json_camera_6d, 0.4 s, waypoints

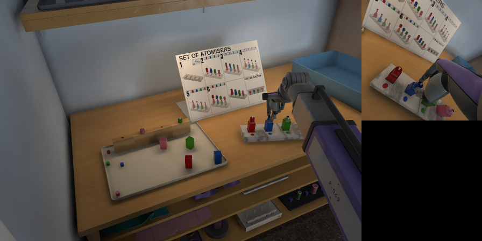R 351 -17 993, 5 82 58, -2 -58 82, 2, tips 14 34 122, 16 63 122, 6 38 89, -9 33 81, -18 34 71. Base. Camera 1466, -5 -82 -57
{"arm": {"position": [0.351, -0.017, 0.993], "rotation": [-0.998, 0.055, 0.012, -0.021, -0.576, 0.817], "gripper": 0.002, "thumb": [0.014, 0.034, 0.122], "index": [0.016, 0.063, 0.122], "middle": [0.006, 0.038, 0.089], "ring": [-0.009, 0.033, 0.081], "little": [-0.018, 0.034, 0.071]}, "base": [0.000, 0.000, 0.000]}

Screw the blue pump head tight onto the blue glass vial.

{"arm": {"position": [0.351, -0.017, 0.993], "rotation": [-0.998, 0.054, 0.012, -0.021, -0.576, 0.817], "gripper": 0.008, "thumb": [0.008, 0.031, 0.122], "index": [0.022, 0.067, 0.122], "middle": [0.006, 0.039, 0.089], "ring": [-0.009, 0.033, 0.081], "little": [-0.018, 0.033, 0.070]}, "base": [-0.001, -0.001, 0.000]}
